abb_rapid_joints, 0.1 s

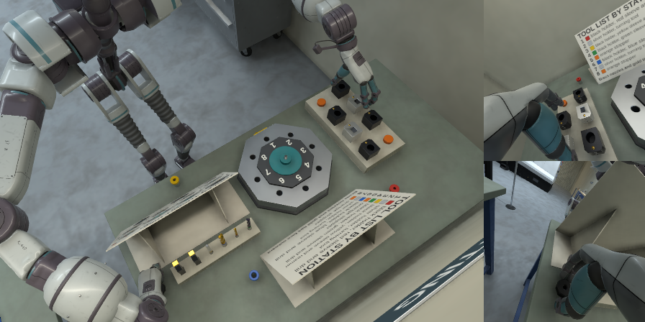R joints 106 51 -102 69 119 -95 -133, 688 -420 25, 0 0 -100, -85 53 0, 44, tips 21 26 153, 34 90 154, 9 90 155. L joints 69 75 -40 106 64 -63 29, 718 488 191, 1 -1 -100, -100 0 -1, 119, tips 21 14 152, 30 -130 154, 6 -130 154. Torso joints 454. Base. Camera 1031 -276 1164, -37 28 -89, 71 70 -7
T_ROB_R: MoveAbsJ [106.4,50.7,-101.8,68.7,119.0,-95.3,-133.4], vmax, fine, tool0;
T_ROB_R: g_MoveTo 43.8;
T_ROB_R: Set_thumb [21.5,25.7,153.2];
T_ROB_R: Set_index [33.9,89.9,154.4];
T_ROB_R: Set_middle [9.4,89.9,154.5];
T_ROB_L: MoveAbsJ [68.6,74.8,-40.0,105.9,63.5,-63.0,28.7], vmax, fine, tool0;
T_ROB_L: g_MoveTo 119.0;
T_ROB_L: Set_thumb [21.4,13.6,151.9];
T_ROB_L: Set_index [29.9,-129.6,153.6];
T_ROB_L: Set_middle [5.7,-130.1,154.5];
Set_torso [454.3];
Set_base [0.0,0.0,0.0];

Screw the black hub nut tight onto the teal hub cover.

T_ROB_R: g_MoveTo 34.8;
T_ROB_R: Set_thumb [21.5,30.6,153.2];
T_ROB_R: Set_index [33.9,85.9,154.4];
T_ROB_R: Set_middle [9.4,84.8,154.5];
T_ROB_L: Set_thumb [21.4,13.5,151.9];
Set_base [-0.1,-0.1,0.0];
